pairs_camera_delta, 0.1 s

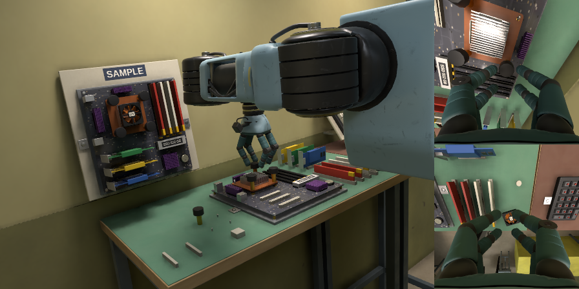R 428 -54 1041, 11 97 22, 81 -22 54, 16, tips 19 -16 131, 19 16 131, -19 16 131, -19 -17 131. L 116 45 1002, 12 97 22, -75 -6 66, 29, tips 19 23 131, 19 -22 131, -19 -23 131, -19 23 131. Base. Camera 350, -11 -97 -22

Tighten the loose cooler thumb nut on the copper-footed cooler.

R: position x=+0 y=+0 z=+0 thumb thumb_x=+0 thumb_y=+0 thumb_z=+0 index index_x=+0 index_y=+1 index_z=+0 middle middle_x=+0 middle_y=+0 middle_z=+0 ring ring_x=+0 ring_y=+1 ring_z=+0 | L: position x=-12 y=+1 z=+4 rotation rx=-4.7 ry=-40.0 rz=-9.0 grip=+1 thumb thumb_x=+0 thumb_y=+0 thumb_z=+0 index index_x=+0 index_y=+0 index_z=+0 middle middle_x=+0 middle_y=+1 middle_z=+0 ring ring_x=+0 ring_y=+0 ring_z=+0 | base forward=+0 left=+0 turn_left=+0.0
